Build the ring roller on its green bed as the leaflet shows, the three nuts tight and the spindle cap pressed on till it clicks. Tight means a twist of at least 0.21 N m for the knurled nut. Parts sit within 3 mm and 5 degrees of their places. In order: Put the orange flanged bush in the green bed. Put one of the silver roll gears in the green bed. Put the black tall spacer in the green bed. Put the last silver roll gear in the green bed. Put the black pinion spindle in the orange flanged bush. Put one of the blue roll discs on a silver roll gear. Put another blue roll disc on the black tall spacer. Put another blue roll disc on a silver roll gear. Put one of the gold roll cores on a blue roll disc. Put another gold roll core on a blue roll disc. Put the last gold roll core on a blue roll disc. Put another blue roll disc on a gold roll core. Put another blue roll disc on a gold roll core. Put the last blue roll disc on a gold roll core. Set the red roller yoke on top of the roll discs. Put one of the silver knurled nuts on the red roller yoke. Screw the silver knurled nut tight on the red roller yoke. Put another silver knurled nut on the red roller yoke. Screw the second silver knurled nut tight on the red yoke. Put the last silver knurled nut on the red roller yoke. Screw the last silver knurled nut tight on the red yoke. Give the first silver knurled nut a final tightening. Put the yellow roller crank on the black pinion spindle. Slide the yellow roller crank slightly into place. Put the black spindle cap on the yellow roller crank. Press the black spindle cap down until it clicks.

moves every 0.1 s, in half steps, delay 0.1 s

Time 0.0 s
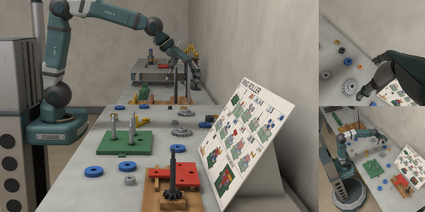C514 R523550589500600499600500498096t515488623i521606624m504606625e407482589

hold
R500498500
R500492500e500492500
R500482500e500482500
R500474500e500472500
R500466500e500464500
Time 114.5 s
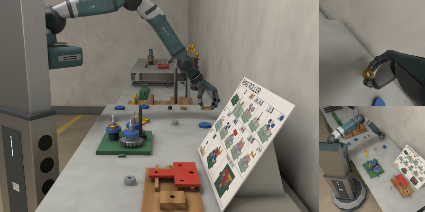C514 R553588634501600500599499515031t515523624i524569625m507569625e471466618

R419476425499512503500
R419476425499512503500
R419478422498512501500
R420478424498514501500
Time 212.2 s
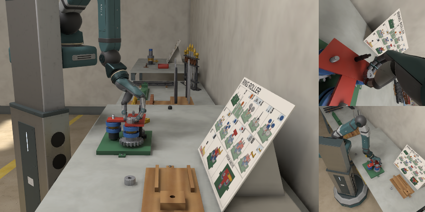C514 R476577539488594470592500461025t515524624i524564625m506564625e449438568

R499502498509516492500t502519495i498489497
R498502497512522488500t503517496i499491498m500491497
R497502495514526487500t504519495i499490497m500490496
R497502495515528486500
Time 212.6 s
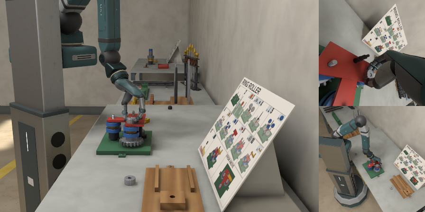C514 R476577539490596476588498453024t513525624i524563625m506564625e449438568

R495502496516530484500t506519495
R495502496516530484500
R495502496516530484500t509519495
R494502494516530484500
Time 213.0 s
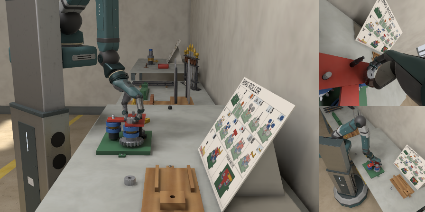C514 R476577539496599488577495436023t510525624i525563625m507565625e448438567

R494502494516532484500t511519495m498488496
R495502496516532484500
R495502496516530484500t512519495
R495502496516530484500
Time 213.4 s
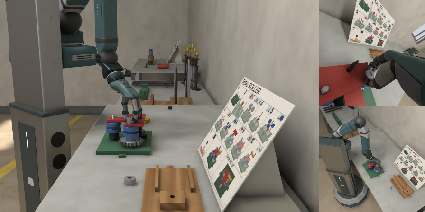C514 R476577539506600499562495421023t510526624i525563625m506565625e447438566

R495502496514530485500
R494502497514526487500
R494502497510522489500
R496502498506514494500t511519495i497491497
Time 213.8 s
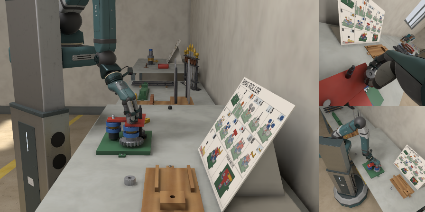C514 R476577539516598507545498411023t512526624i525562625m506565625e446438565

R496502498503506498500
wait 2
Rt508515497i498493498m500492497
R497500499t503505499i500498499m500497499
Rt500499500i500501500m500501500
Rt500497500i500503500m500503500
